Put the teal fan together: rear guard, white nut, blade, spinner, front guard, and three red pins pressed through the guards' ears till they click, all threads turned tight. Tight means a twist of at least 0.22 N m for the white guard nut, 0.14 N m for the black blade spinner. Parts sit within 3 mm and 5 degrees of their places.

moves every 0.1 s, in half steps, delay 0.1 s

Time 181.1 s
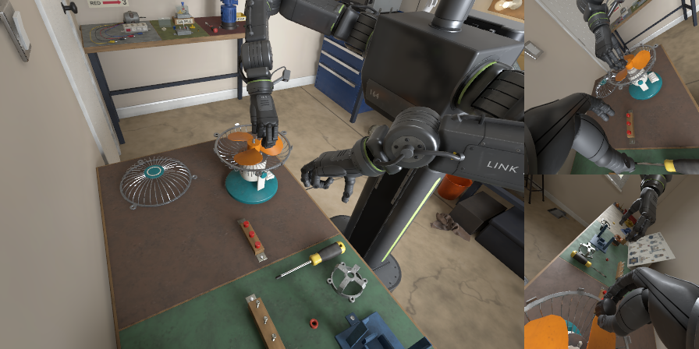C543 R512607401499600501532501405021t513522604i520555605m506555605r491536547l482535542e510542493 L541599350500600500583500445066t513500605i520422606m505422605r492466556l482467550e625543302

R472500553500394500500e487544478
R472502555500396500500e487528468
R471502557500402500500e489508462
R476502548500424498500e492492465
R486500532502454500500e494490474
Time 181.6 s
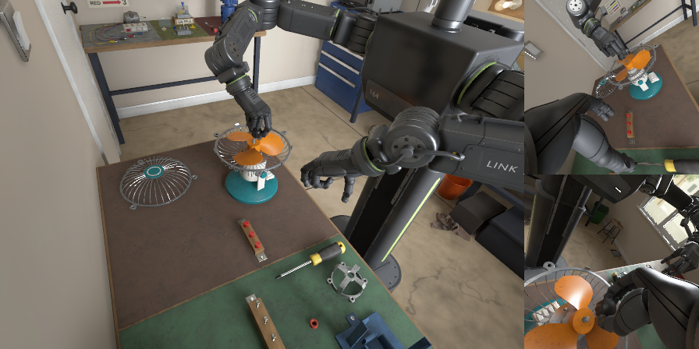C543 R505608412500600499588500452021t513522604i520555605m506555605r491536547l482535542e508552491 L541599350500600500583500445066t513500605i520422606m505422605r492466556l482467550e625543302

hold
hold
hold
hold
hold
hold
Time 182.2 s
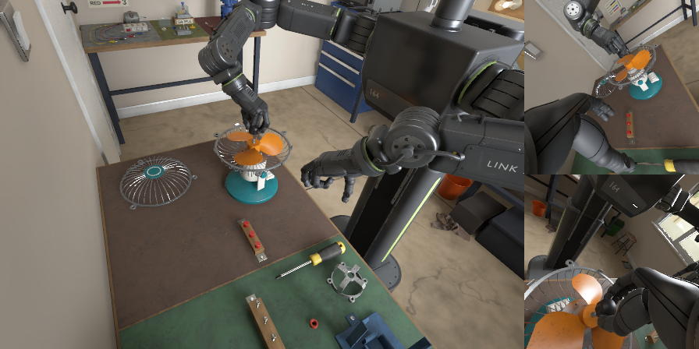C543 R504608415500600500594500465021t513522604i520555605m506555605r491536547l482535542e507550488 L541599350500600500583500445066t513500605i520422606m505422605r492466556l482467550e625543302

hold
L502500500
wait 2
R502516500500496500500e497500487
R502532499500492498500e497498481
R502538499e495502478
R502530499500496500500
R502520500
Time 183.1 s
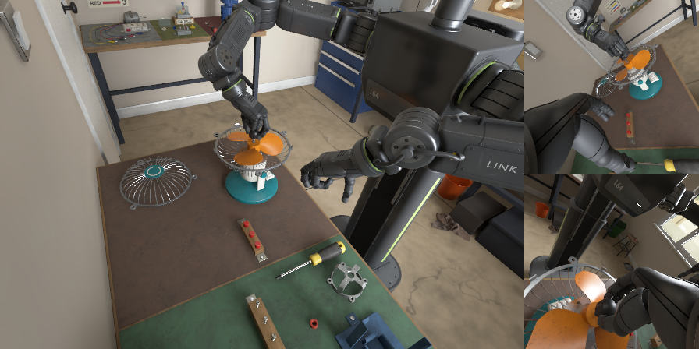C543 R504612415501600500595500468021t513522604i520555605m506555605r491536547l482535542e507550486 L541599350500600500583500445066t513500605i520422606m505422605r492466556l482467550e625543302

R501514502
R501508502
R501504502
hold
hold
R502500500500546500500
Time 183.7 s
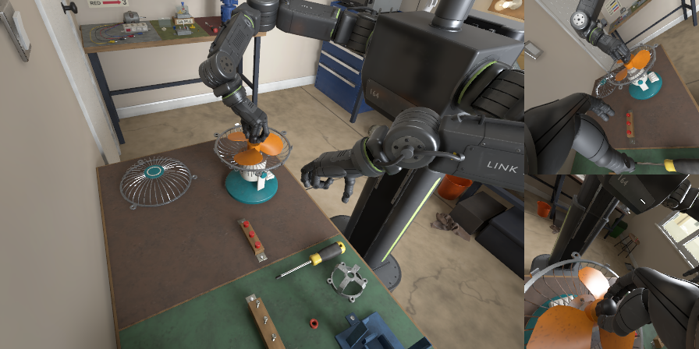C543 R504615415500600500595500468021t513522604i520555605m506555605r491536547l482535542e507551486 L541599350500600500583500445066t513500605i520422606m505422605r492466556l482467550e625543302

R502500500500592500500e519490571
R501500502500628500500 L501498502
R501500502498638500500e535468585
R500502502498632500500e534468572
R500502502498624501500
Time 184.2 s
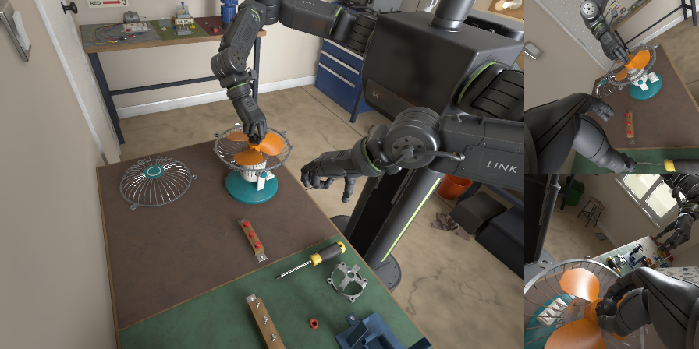C543 R504615415500600501559501419021t512522604i520555605m506555605r491536547l482535542e511549498 L541599350500600500583500445066t513500605i520422606m505422605r492466556l482467550e625543302

R501502502498614500500e523452524
R504500501498604500500e514476518
R504502501498598500500e505520520
R502502500498606500500
R500500502498622501500
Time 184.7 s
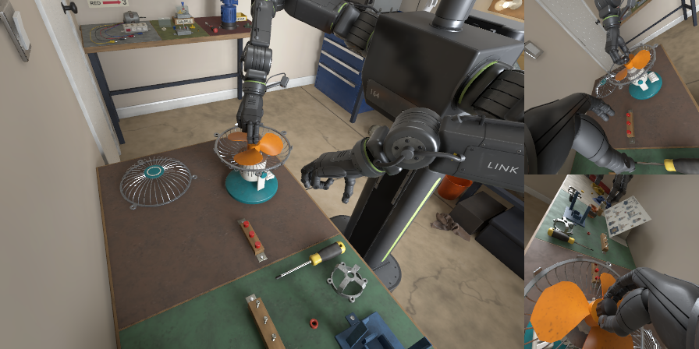C543 R504615415501600502479502402020t511522604i520555605m506556605r491536547l482535542e515542506 L541599350500600500583500445066t513500605i520422606m505422605r492466556l482467550e624543302

R500500502497636503500t504512498i500494499m499493498
R500500500497642503500e462502412
R502500500499642504500e463462369
R502502499500642502500e478416334
R502500500501642502500t502510497m500494498e503386313
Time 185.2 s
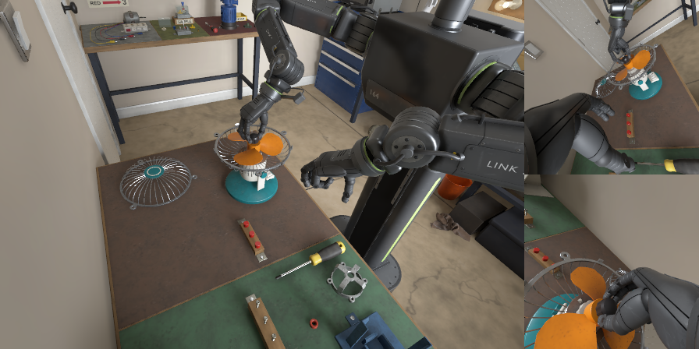C543 R504615415502600500408502461020t512523605i521555606m505556605r491536547l482535542e510545495 L541599350500600500583500445066t513500605i520422606m505422605r492466556l482467550e624543302

R500500502503642503500t503508498i499495499m500495499e530382314
R500500502503642503500t503507498i499496499m500496499e542408331
R501498502503642503500m500495499r500500501l500500501e546440357
R501498502503614503500t501504499i500498499m500498499r500500501e535468400
R502498500502568500500t499500500i501500500m500501500r500500499l500500499
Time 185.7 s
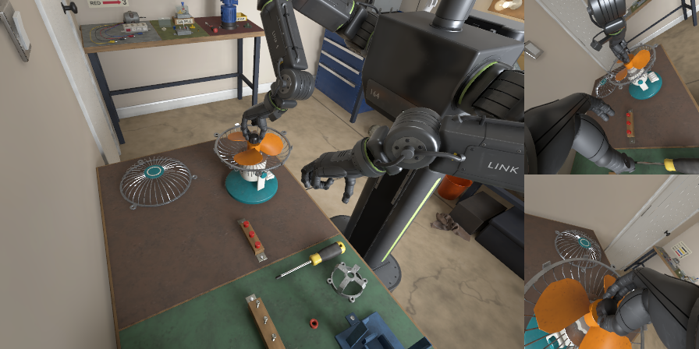C543 R504616415501600499419501559021t513522604i521555606m505556605r492536547l482535543e514525460 L542599350500600500583500445066t513500605i520422606m505422605r492466556l482467550e624543302

Rt499499500i500501500r500500499l500500499
R501500502500508500500t500498500i500502500m500501500
Rt500498500i499502500m500502500
Rt500497500i500503500m500503500
Rt501496500i499506500m500505500r500499503l501499503
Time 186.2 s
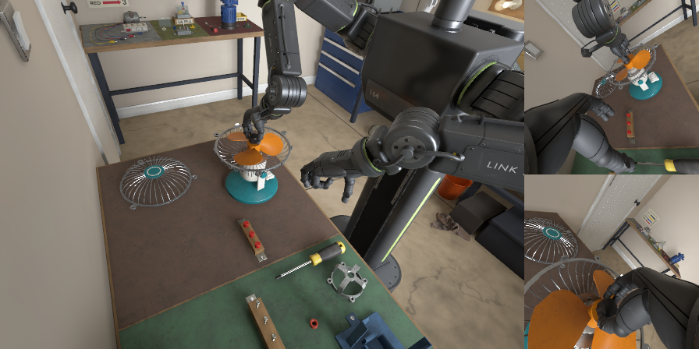C543 R504616415500600500441500581025t512520604i521557606m505558605r492536547l481535542e517523453 L541599350500600500583500445066t513500605i520422606m505422605r492466556l482467550e625544302

Rm500503500
Rr500499506l501498505
Rl500499502
R501498502500472500500r500500502l501498503e508484500
R501498502500428500500r500500502
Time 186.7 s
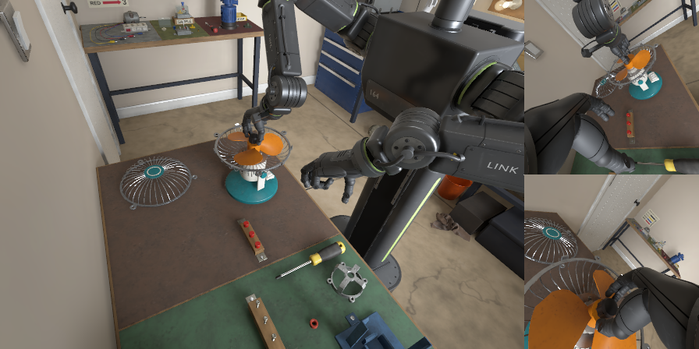C543 R504616415500600500441500580034t513516604i520563606m505562605r492534552l482533547e517523453 L541599350500600500583500445066t513500605i520422606m505422605r492466556l482467550e625544302

R501498504500388500500e513462540
R503498503500368500500r500500502l500500501e498478574
R503498503500362500500e474518619
R503498503498360500500r500500501e459562665
R501500502498360500500l500501501e461596690
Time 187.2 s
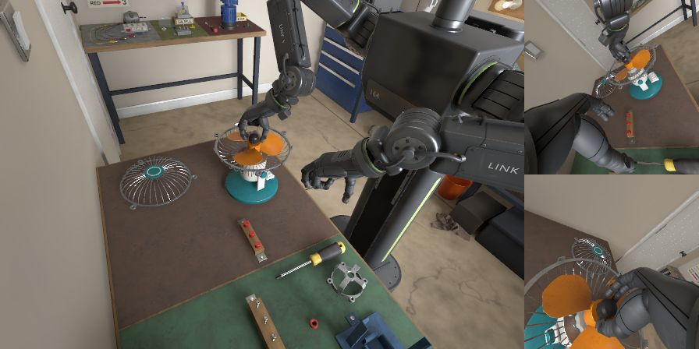C543 R504615415501600501402500519034t513516604i520563606m505562605r492534554l482532549e517519463 L542599350500600500583500445066t513500605i520422606m505422605r492466556l482467550e625543302

R501498504498362501500e481612693
R501498504498362501500e504610676
R500498506498362501500e519594639
R499498504498370501500
R496498501496384501500e515514541
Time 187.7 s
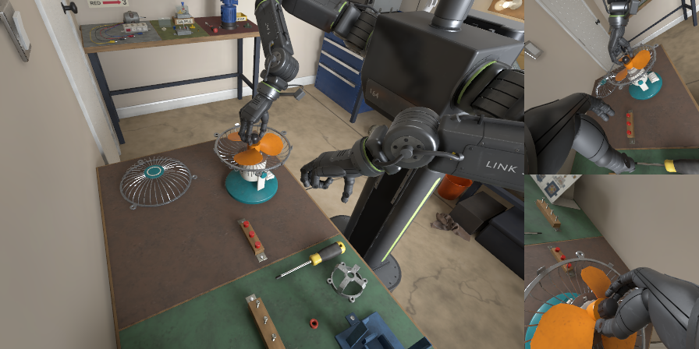C543 R505616415501600502434502425034t513516604i520563606m505562605r492534555l482533550e513539500 L541599350500600500583500445066t513500605i520422606m505422605r492466556l482467550e625543302

R494496499496396499500
R494496499496400499500
R496496499496398499500
R500496500496388499500
R502496500496376499500
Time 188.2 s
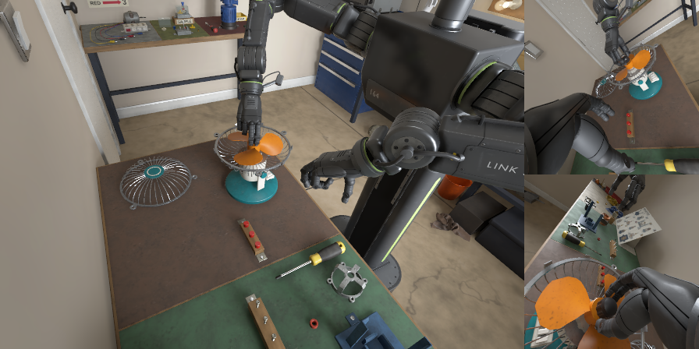C543 R504616415500600502509502400034t513516604i520563606m505562605r492534555l482533550e514544505 L541599350500600500583500445066t513500605i520422606m505422605r492466556l482467550e624543302

R504496499497366497500e465542427
R504498499497362497500
R505498497498372500500t500504500i500495500m500496500
R504498499498412500500t500505500i500494500m500495500e481508429
R504498501500452500500i500494500m500495500
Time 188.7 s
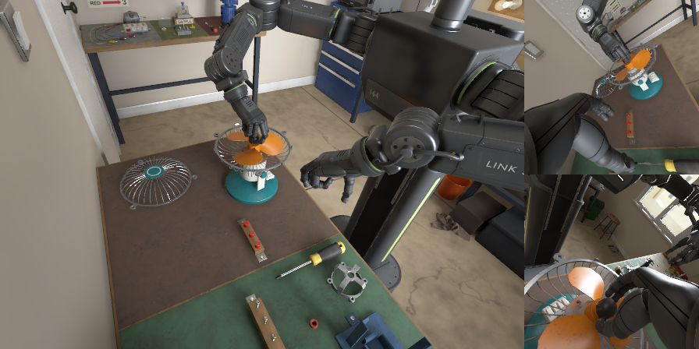C543 R504615415500600500586500449032t513517604i520562606m505561605r492534555l482533550e508553491 L541599350500600500583499445066t513500605i520422606m505422605r492466556l482467550e625543302

R501498502t500504500i500495500m500495500
Rt500502500i500499500m500499500
Rt500504499i499497499m500499499
Rt501508498i499495498m500497498r500500498l500500498
Rt501511497i499493498m500495498
Rr500500498l501500498
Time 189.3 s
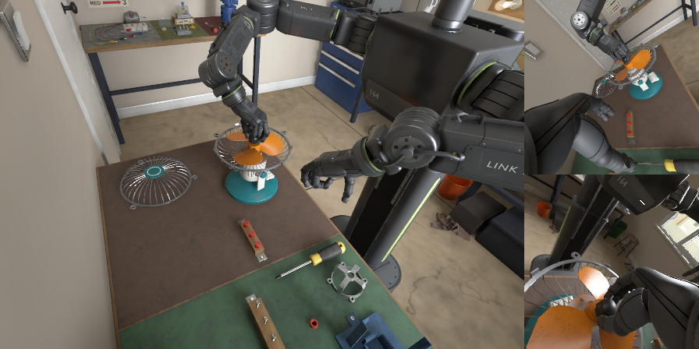C543 R504615415501600500595499468022t513522604i520556605m505556605r492534554l482533549e507553486 L541599350500600500583500445066t513500605i520422606m505422605r492466556l482467550e625544302

R501498502500532502500t500511498i499493499m500495499r500500498l501501498
R501498502500578502500r500500498
R501498502500618500500i499493498r500500498l500500498e527486589
R501500502500634500500r500500498l500500498
R501500502498634500500e535460575
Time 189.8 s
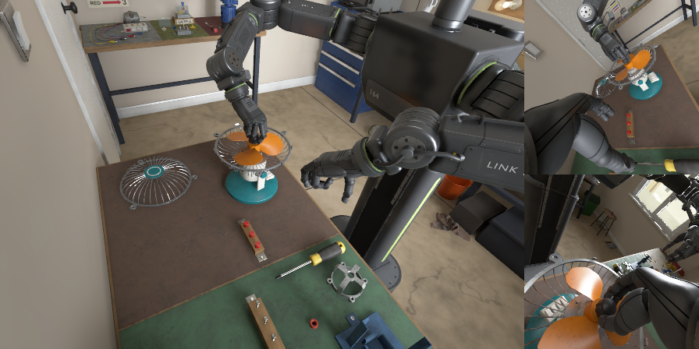C543 R504615415499600501571501429020t511523604i520556606m505555605r492534551l482534546e509552494 L541599350500600500583500445066t513500605i520422606m505422605r492466556l482467550e625543302

R502500500498626500500t503510497r500500498l500500498
R502500500498616500500
R504498501498606500500t504510497r500501498l500501499e517460515
R506498501498600500500e508502516
R504500501498604500500e498540516
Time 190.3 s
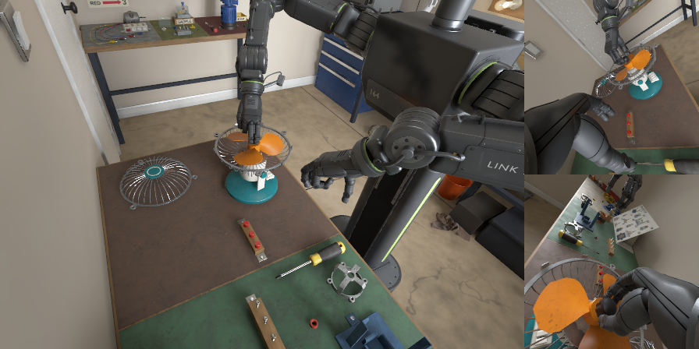C543 R504615415500600502490502400020t512523604i520556605m505555605r492535548l482534544e515542505 L541599350500600500583500445066t513500605i520422606m505422605r492466556l482467550e624543302

R502500500498618501500
R502498500498632501500r499501499l500501499
R502498500497640503500e464504421
R502498499498642501500e462468379
R502498499500642502500e473422343
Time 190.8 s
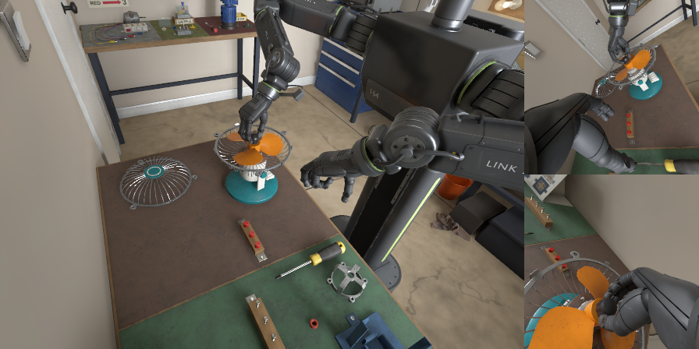C543 R504615415501600500416501446020t512523604i520556605m505555605r491536547l482535543e512548502 L541599350500600500583499445066t513500605i520422606m505422605r492466556l482467550e625543302

R502498499502642500500e496386316
R502498500503642503500e523378308
R502498500505642503500e540398322
R502498500506644501500e546432347
R502496500504626501500t503506499i499495499m500497499e539460384
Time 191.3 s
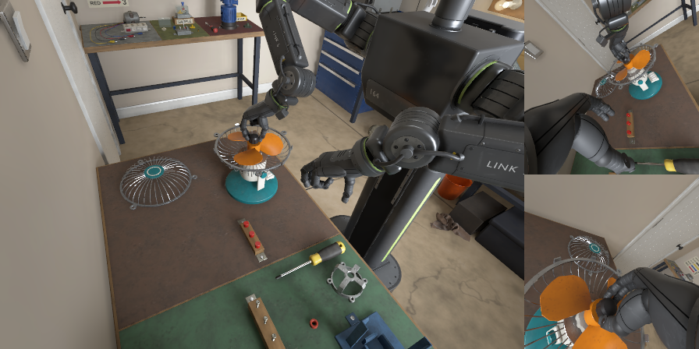C543 R504616415501600499411501545020t512523604i520556605m505555605r491536547l482536543e512528467 L541599350500600500583499445066t513500605i520422606m505422605r492466556l482467550e624543302

R502496500502584500500t500501500i500499500m500499500
R502498500t500499500i500501500m500501500
Rt500499500i500502500m500502500
Rt501498500i500502500m500502500
Rt501498500i500503500m500503500
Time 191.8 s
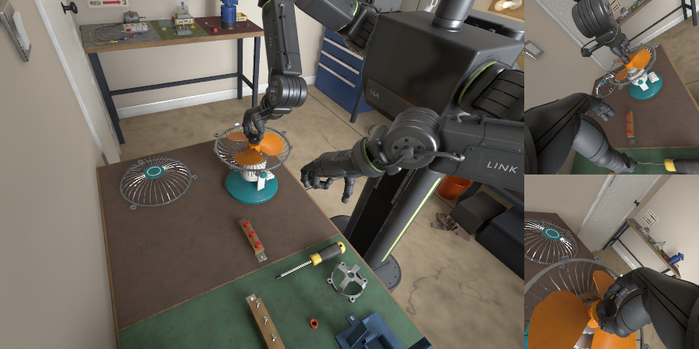C543 R504615415500600500441500581024t511521604i520557605m505557605r491536547l482536543e517523453 L541599350500600500583500445066t513500605i520422606m505422605r492466556l482467550e625543302

Rt501496500i500505500m500505500r500500501l500499502
Rr501497503l500499503
Rt501497500r500498505l501498505
Rr500499503l500499502
R501498502500482500500r500500502l501498503e509488498
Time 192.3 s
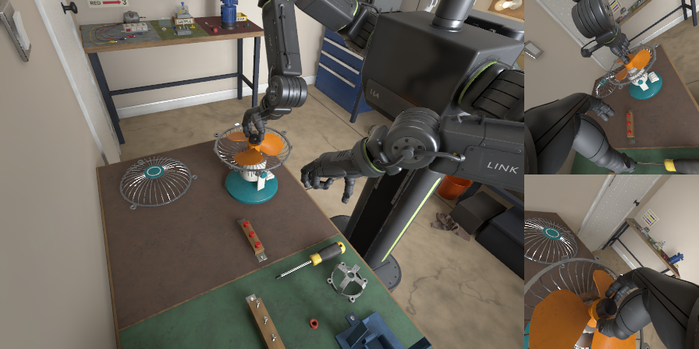C543 R504615415500600500441500581033t512517604i520563605m505563605r492533551l482534547e517523453 L541599350500600500583500445066t513500605i520422606m505422605r492466556l482467550e625543302

R501500502500440500500r500500502e514474512
R501498504500398500500l501499502
R501498504500372500500r500500502
R503498503500364500500r500500502l500500501e478508606
R503500503498362500500e461548649
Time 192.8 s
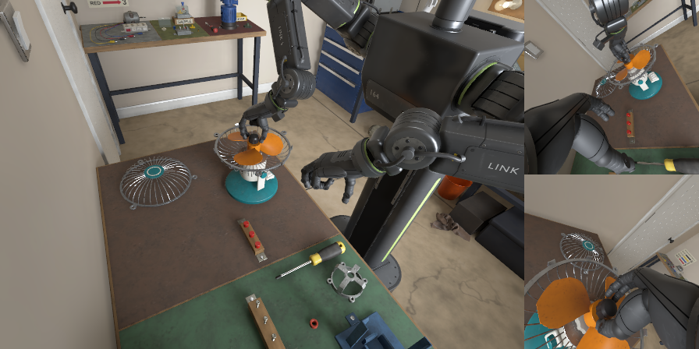C543 R504615415500600500406500535034t512516604i520563605m505563605r492533554l482532549e518519457 L541599350500600500583500445066t513500605i520422606m505422605r492466556l482467550e625544302

R503500503498362500500e458588683
R499500504498362500500l500501501e474608694
R499498504498362501500e498614683
R499498506498360501500e516602652
R499498506498366501500e521564604
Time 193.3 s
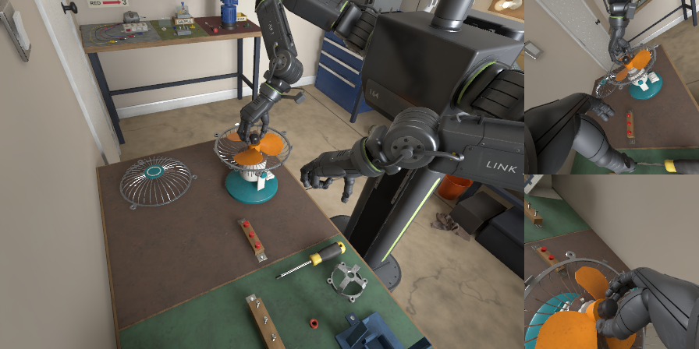C543 R505616415501600502422502437034t512516604i520563605m505563605r492533555l482533550e512534492 L541599350500600500583500445066t513500605i520422606m505422605r492466556l482467550e625543302

R497498503496378501500
R496496499496394501500e508504518
R495496497496402501500
R496498499496400499500
R500498500496394499500
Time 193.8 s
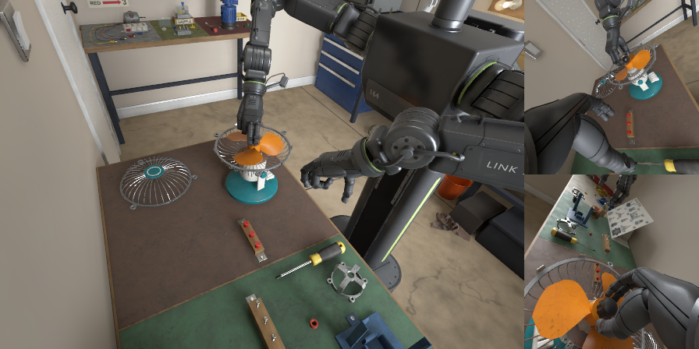C543 R504616415500600502496502400034t512516604i520563605m505563605r492533555l482533550e515541505 L541599350500600500583500445066t513500605i520422606m505422605r492466556l482467550e625543302

R502496500497384497500e472554462
R504496499497372497500
R504496499499364498500e464534415
R505498497498362500500t500501500i500498500m500498500e465522399
R502498499498394500500t500504500i500495500m500495500
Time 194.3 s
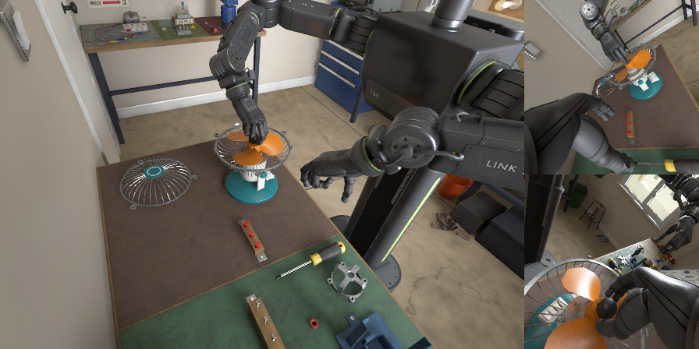C543 R504615415500600501576500435034t512516604i520563605m505563605r492533555l482533550e510552497 L541599350500600500583499445066t513500605i520422606m505422605r492466556l482467550e625543302

R502498500500436500500i500495500
Rt500504500i500494500m500495500
Rt500503500m500496500
R501500502t501500500i500499500m500499500
R502500500500500500500t501504499i499498499m500499499l500500499
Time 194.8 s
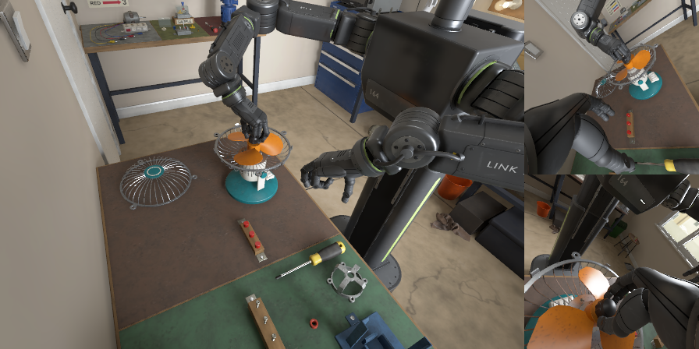C543 R504615415500600500595500468024t512520604i520556606m505556606r492533555l482533550e507553486 L541599350500600500583500445066t513500605i520422606m505422605r492466556l482467550e625543302

Rt501509498i499496498m500497498r500500498l500500498
Ri499496499m500496498l501500498
R501498502500518500500r500500497l501500498
R501498502500560502500t500509498i500495499m500496499l501500498e511496546
R502500500500602502500t501510498r500500498l500500498
R501500502500628500500i499494499m500495499r500500498l500500498e531478590
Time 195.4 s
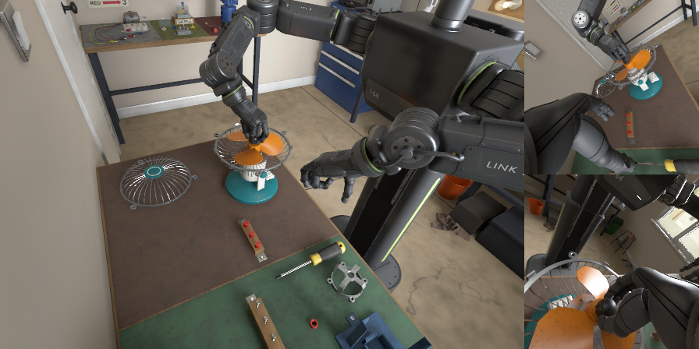C543 R504615415500600500590500457022t512521604i520555605m505555604r492533552l483533548e507553489 L541599350500600500583500445066t513500605i520422606m505422605r492466556l482467550e625543302

R501498502498634500500t501510498r500500498l500500498
R501500502498628500500r500500498e533454560
R502500500498620500500i499494498m500494498r500500498l500501498
R502500500498610500500e520448519
R504500501498602500500e511484513
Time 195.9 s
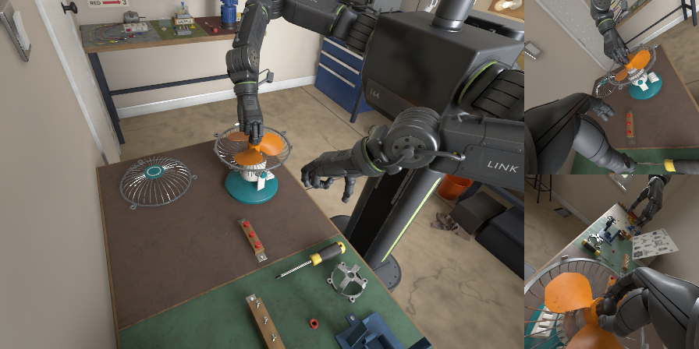C543 R504616415499600501519502402021t512522604i520555605m505556605r492533549l482533545e514546504 L541599350500600500583500445066t513500605i520422606m505422605r492466556l482467550e625543302

R504500501498600500500r500501499l500501499e502526515
R502500500498612500500
R500498502498626501500
R500498502498638501500t504509498i499495499r500501499e467516432
R500498500499642504500e460488395
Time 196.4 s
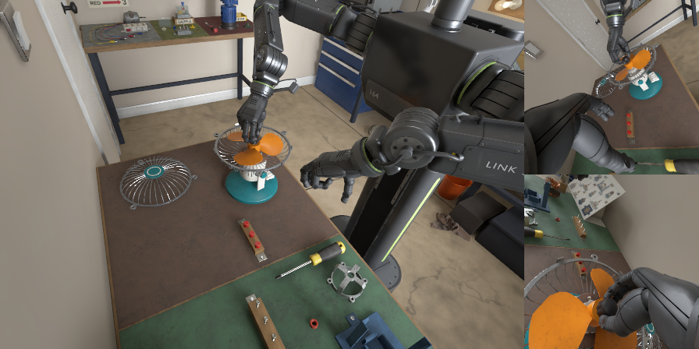C543 R504616415501600501443502418020t511523604i520555605m505556605r492534548l482535543e514547506 L541599350500600500583500445066t513500605i520422606m505422605r492466556l482467550e625543302

R502500500500642502500e465450357
R502500499501642502500e486402323
R502498500503642503500r499501500e512376309
R501498502505644503500e534388315
R501498502503644503500e544418338
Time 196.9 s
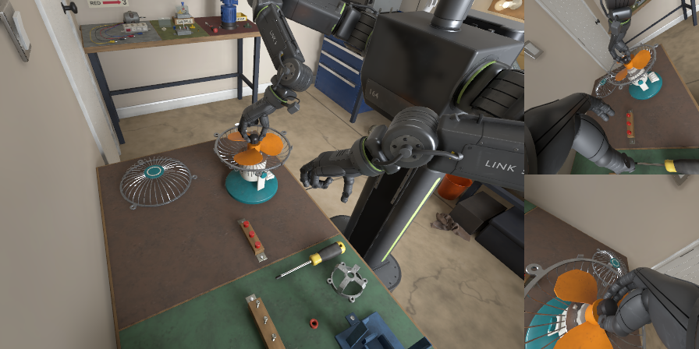C543 R504616415502600499400502507020t512523604i520555605m505556605r492535547l482535543e509535477 L541599351501600500583499445066t513500605i520422606m505422605r492466556l482467550e624543302

R501498502504638501500t501507498i499496499m500495498e543448368
R502496500502600500500t500503500i500498500m500498500
R504498501502556500500t499500500i500501500m500501500e518490453
R504498501t500499500i500501500m500501500
Rt501498500i500502500m500501500
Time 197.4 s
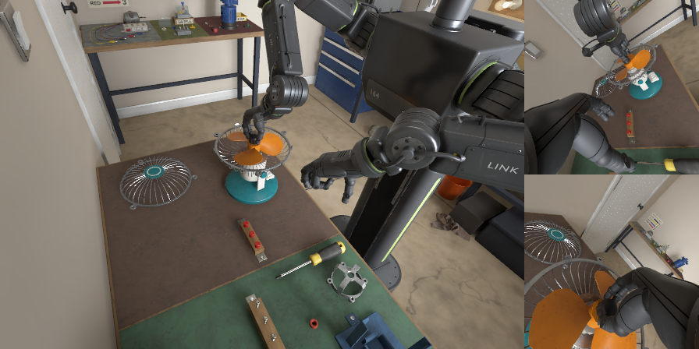C543 R504616415500600500439500579022t512522604i520555605m505557605r491536547l482535543e516523453 L541599350500600500583500445066t513500605i520422606m505422605r492466556l482467550e624543302

Rt501497500i500502500m500502500
Rt500496500i500504500m500504500
Rt500497500i500504500
hold
Ri500502500r500500502l500499503
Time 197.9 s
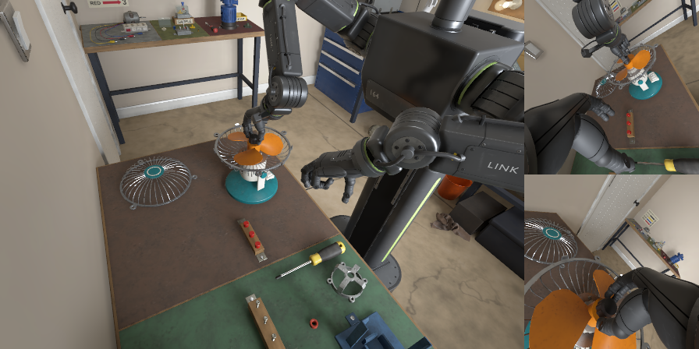C543 R504615414500600500441500581030t512518604i520560605m505561605r491536547l482535543e517523452 L541599350500600500583500445066t513500605i520422606m505422605r492466556l482467550e625543302

R501500502500496500500t500499500r500499503
R501500504500458500500e509482506
R499500504500414500500m500501500r500499505l501498503
R501498504500380500500l501499503e508464549
R503498503500366498500i500501500r500499504l501499503e488490588
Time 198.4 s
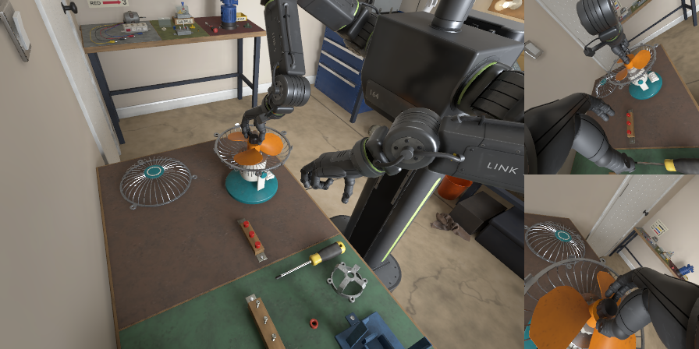C543 R504616415500600500425500567033t512517604i520562605m505562605r491534551l482533547e518521454 L541599350500600500583500445066t513500605i520422606m505422605r492466556l482467550e625543302

R505498503499362498500r500500502e469528634
R503500503498360500500l500500501e457574675
R501500502498360501500r500500501e466604694
R499498504498362501500e488614691
R499498504498362501500e508610667
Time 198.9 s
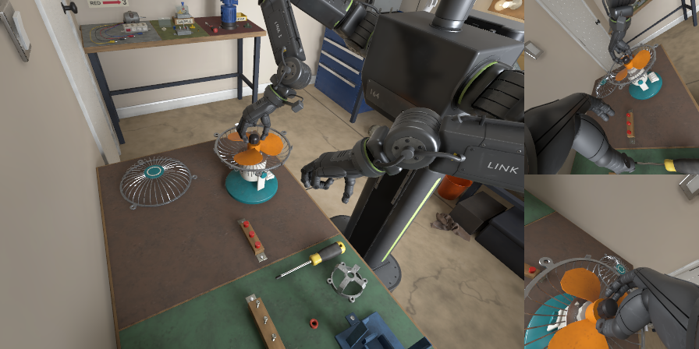C543 R505616414501600501404502471034t512517604i520563605m505563605r491534555l482533550e513527481 L541599350500600500583500445066t513500605i520422606m505422605r492466556l482467550e625543302

R499498506498362501500e521580625
R499498504496374501500
R496498501496388501500e513508532
R494496499496400499500e501522513
R494496499496400499500
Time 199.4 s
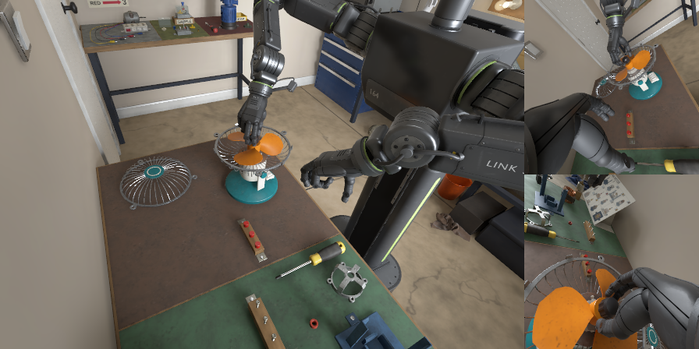C543 R505616415500600502470502405034t512517604i520563605m505563605r491534555l482533550e515541505 L541599351500600500583500445066t513500605i520422606m505422605r492466556l482467550e625543302

R498496500496394499500
R502498500496384499500
R504498501496374499500e468546445
R504498499499364498500
R505496497498360500500
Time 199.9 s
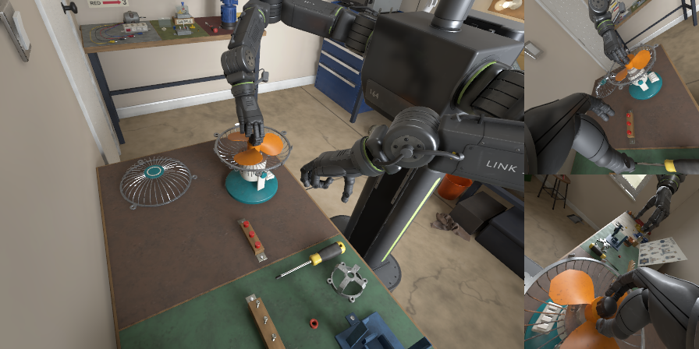C543 R504616415500600501547501412034t512517604i520563605m505563605r491534555l482533550e512551502 L541599350500600500583500445066t513500605i520422606m505422605r492466556l482467550e625543302

R505498497499382498500t500504500i500495500m500495500e472514406
R502498499498424500500
R502498500500464500500t500504500i500494500m500495500
Rt500503500i500495500m500495500
Rt500503500
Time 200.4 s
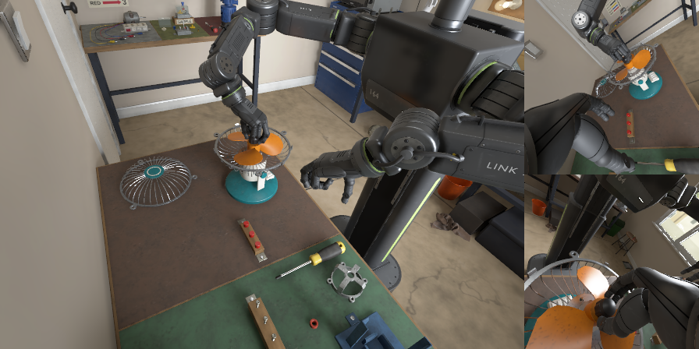C543 R504616414501600499594499467025t512520604i520558605m505558605r491534555l482533550e507554487 L541599350500600500583500445066t513500605i520422606m505422605r492466556l482467550e625543302

Rt500501500i499499500m500499500
R501500502t501506499i499497499m500498499r500500499l500500499
Rt501510497i499495498m500496498r500500497l501500498
Rt501511497i499494498
Rt501512497i499493498m500494498l501501498
R501498502500524500500t501511498r500500498l501500498
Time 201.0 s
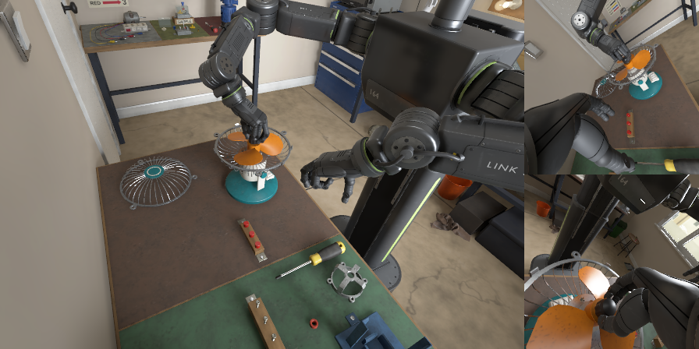C543 R504616415500600500595500468021t512522604i520556605m505555605r491534553l482533548e506554486 L541599350500600500583500445066t513500605i520422606m505422605r492466556l482467550e625543302

R501498502500568500500r500500498
R501500502500610500500r500500498l500500498e525486582
R501500502500632500500
R501500502500634500500t503511497r500500498l500500498
R501500502498628500500
